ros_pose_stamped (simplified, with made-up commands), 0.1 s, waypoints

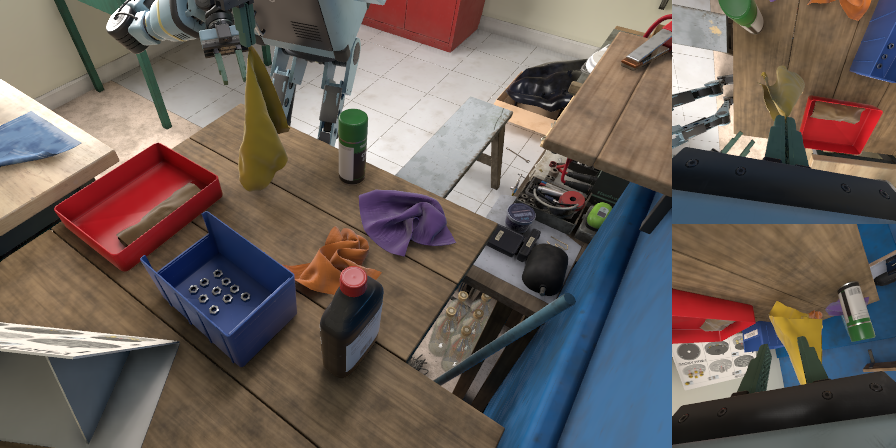R 446 56 170, 64 56 -53, -66 75 0, 35. L 573 200 352, 1 -1 -100, 95 -30 1, 1. Base. Camera 1253 670 750, -60 -26 -75, -39 92 -1
right_pose: {position: {x: 0.4457, y: 0.0565, z: 0.1700}, orientation: {x: -0.309, y: 0.818, z: 0.171, w: 0.455}}
right_gripper: {position: 0.0350}
left_pose: {position: {x: 0.5735, y: 0.2001, z: 0.3524}, orientation: {x: 0.806, y: 0.592, z: 0.000, w: 0.004}}
left_gripper: {position: 0.0014}
base: {forward: 0.0000, left: 0.0000, turn_left: 0.000}

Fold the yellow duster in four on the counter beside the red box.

right_pose: {position: {x: 0.4467, y: 0.0599, z: 0.1702}, orientation: {x: -0.306, y: 0.819, z: 0.170, w: 0.455}}
left_pose: {position: {x: 0.5758, y: 0.2000, z: 0.3524}, orientation: {x: 0.779, y: 0.627, z: 0.001, w: 0.004}}
left_gripper: {position: 0.0002}
base: {forward: 0.0000, left: 0.0005, turn_left: -0.001}
